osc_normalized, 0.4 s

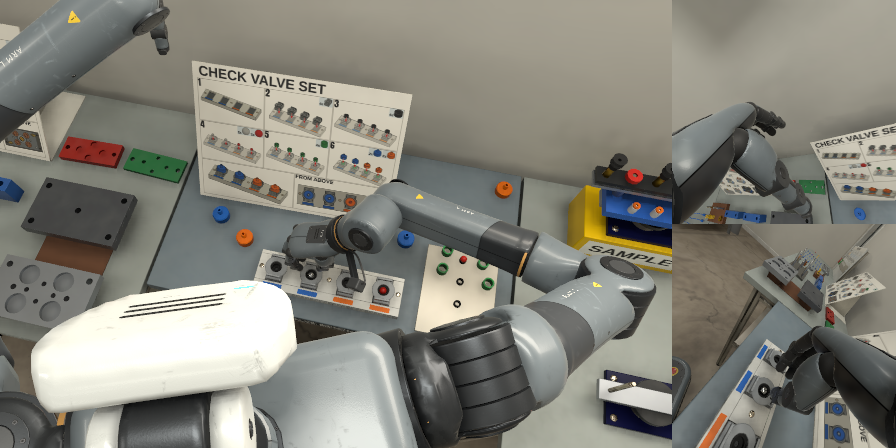R 375 -96 95, 0 0 -100, 42 91 0, 22, tips 17 28 123, 25 66 125, 6 66 125, -13 40 66. L 625 47 506, 0 0 -100, -100 0 0, 96, tips 17 13 122, 29 -106 123, 6 -107 125, -18 -107 121. Camera 24 -73 1032, 41 -9 -91, -21 -98 0

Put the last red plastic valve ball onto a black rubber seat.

[-0.023, 0.047, 0.089, 0.178, 0.023, -0.046, 0.54, 0.000, 0.000, 0.000, 0.000, 0.000, 0.000, 0.000, 0.000, 0.000, 0.000, 0.000, 0.000, 0.000, 0.000, 0.000, 0.000, 0.000, 0.000, -1.00, 0.000, 0.000, 0.000, 0.000, 0.000, 0.000, 0.000, 0.000, 0.000, 0.000, 0.000, 0.000]
